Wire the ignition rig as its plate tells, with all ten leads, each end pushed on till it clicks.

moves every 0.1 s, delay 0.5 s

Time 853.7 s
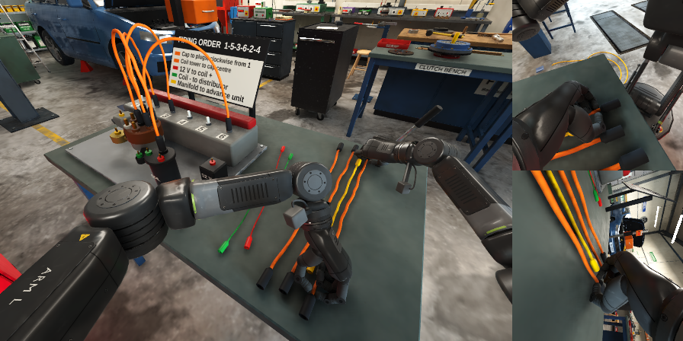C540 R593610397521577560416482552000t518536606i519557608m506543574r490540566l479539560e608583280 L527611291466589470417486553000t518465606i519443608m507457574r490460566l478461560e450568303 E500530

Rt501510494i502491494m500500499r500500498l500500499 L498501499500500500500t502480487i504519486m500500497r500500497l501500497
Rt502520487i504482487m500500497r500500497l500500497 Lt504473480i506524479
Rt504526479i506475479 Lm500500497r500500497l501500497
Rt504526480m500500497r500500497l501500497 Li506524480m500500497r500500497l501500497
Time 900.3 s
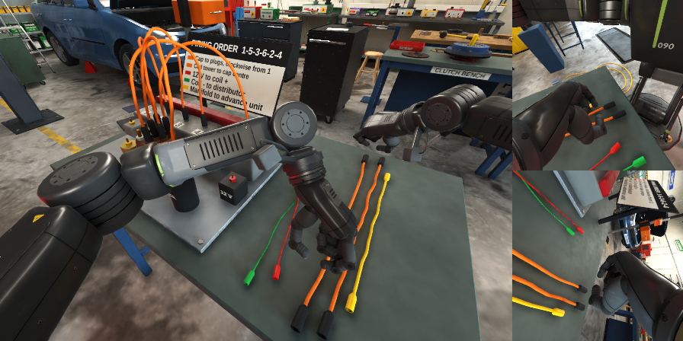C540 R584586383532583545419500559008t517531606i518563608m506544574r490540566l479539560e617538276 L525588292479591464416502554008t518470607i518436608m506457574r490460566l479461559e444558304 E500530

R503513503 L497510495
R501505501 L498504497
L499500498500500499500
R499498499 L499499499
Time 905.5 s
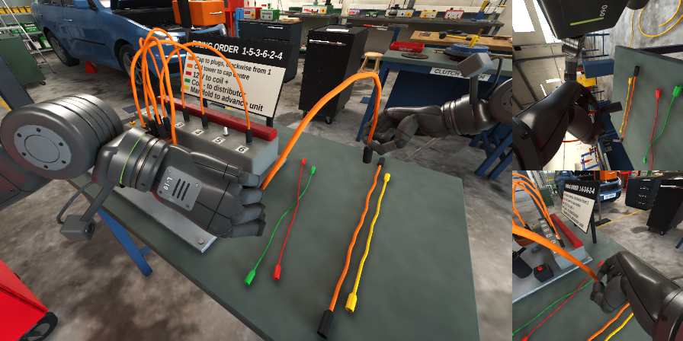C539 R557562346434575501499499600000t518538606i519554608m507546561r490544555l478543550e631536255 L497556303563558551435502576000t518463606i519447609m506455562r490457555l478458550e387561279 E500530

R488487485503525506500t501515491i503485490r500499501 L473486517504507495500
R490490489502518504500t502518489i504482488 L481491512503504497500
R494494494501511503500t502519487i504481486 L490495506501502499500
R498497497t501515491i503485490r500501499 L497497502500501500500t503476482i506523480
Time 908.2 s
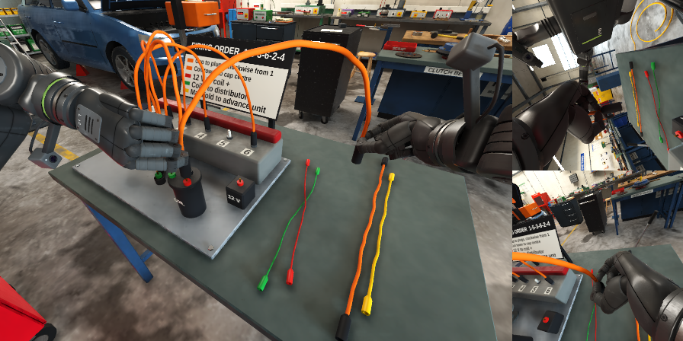C539 R547553336437562547560500580000t518537606i519554608m507545562r490544556l478542550e628531253 L475546318578544543451501587000t518463607i519447609m506454562r490457556l478458551e382567277 E500530

B523570468
B523571467
B523571467
B522569468
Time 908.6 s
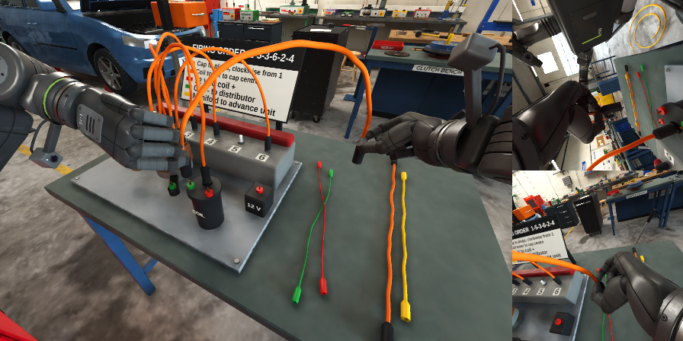C539 R548553336437562547560500580000t518537606i519554608m507545562r490544556l478542550e627531253 L475546318578545543451501587000t518463607i519447609m506454562r490457556l478458551e382567278 E500530

L501499498501500500500 B522567468
B521564470
B520561471
B518556474
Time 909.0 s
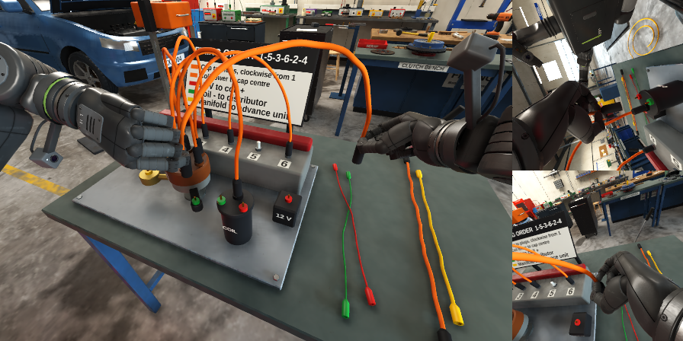C539 R548553336437562547560500580000t518537606i519554608m507545562r490544556l478542550e627531253 L476546318578544543451501587000t518463607i519447609m506454562r490457556l478458551e382566278 E500530

B517551476
B514544480
L503498499 B512538483
B509531486
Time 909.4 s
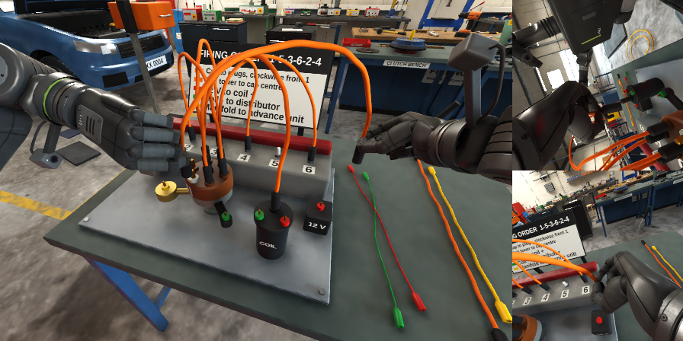C539 R548553336437562547560500580000t518537606i519554608m507545562r490544556l478542550e628531253 L476546317578544544451500587000t518463607i519447609m506454562r490457556l478458551e383567278 E500530

B507523489
B504514493
B502506497
hold
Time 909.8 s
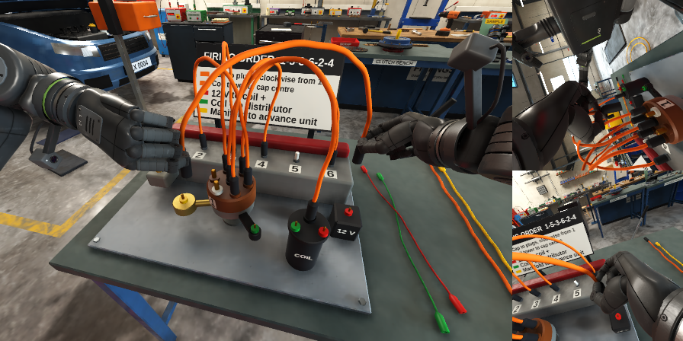C539 R548553336437562547560500580000t518537606i519554608m507545562r490544556l478542550e630531252 L476546317578544544451500587000t518463607i519447609m506454562r490457556l478458551e384566277 E500530

hold
hold
hold
hold
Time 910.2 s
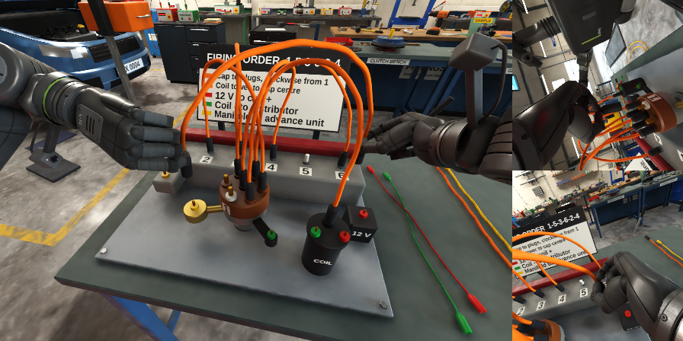C539 R548553336437562547560500580000t518537606i519554608m507545562r490544556l478542550e631531253 L476546317579544544451500587000t518463607i519447609m506454562r490457556l478458551e386566275 E500530

hold
hold
R506503500501501501500 L503502504500501499500
R512507501501502501500 L506505511501503499500
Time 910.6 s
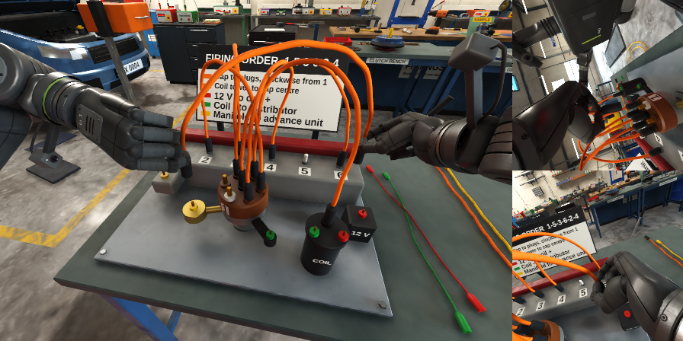C539 R548553336437562547560500580000t518537606i519554608m507545562r490544556l478542550e630531253 L475546317578544544451500587000t518463607i519447609m506454562r490457556l478458551e384566276 E500530

R520514503502503502500 L511511522501505498500
R524518506503504503500 L514513529502506497500
R520519510502504503500 L515515529502506497500
R509515513502503502500 L512512524502505497500t502484491i504516489
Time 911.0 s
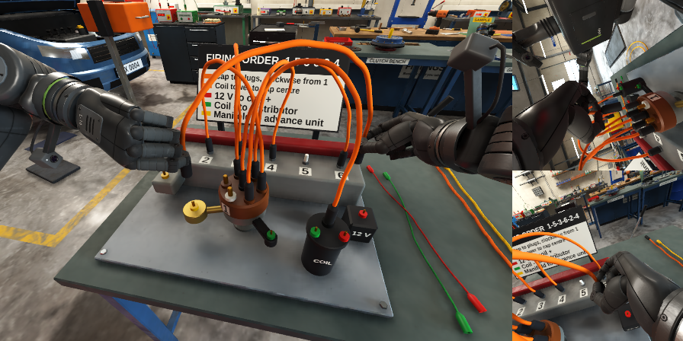C539 R548553336437562547560500580000t518537606i519554608m507545562r490544556l478542550e631532253 L476546318578544544451500587000t518463607i519447609m506454562r490457556l478458551e385567276 E500530

R495509515t501515491i503485490m500500501 L507507514501503498500t501486492i503514490
R484505517t501513492i503487491 L502502506e504498504
R478502518e485486529
R478502518e484486528
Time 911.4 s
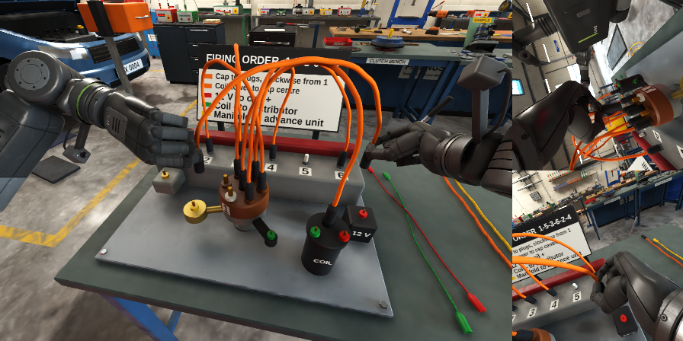C539 R556559339437558552564500577000t518537606i519554608m507545562r490544556l478542550e634539249 L480550327583541539458500591000t518463607i519447609m506454562r490457556l478458551e394571284 E500530

R479503517e483488527
R479504518 Lm500501500
R478502518
R479503518
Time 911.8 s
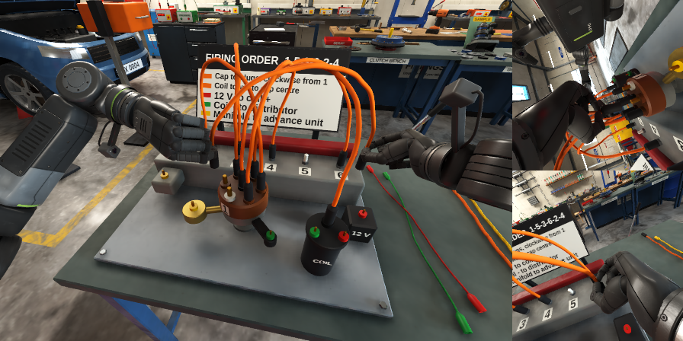C539 R553563346437557553565500576000t518537606i519554608m507545563r490544556l478542550e630536256 L483553332585538536462500592000t518463607i519447609m506454562r490457556l478458551e397571286 E500530

R479502518
R479503518t501514492i503485491
R480502516t502517489i504483488 L499499499
R483502513t502520487i504481486e483496517
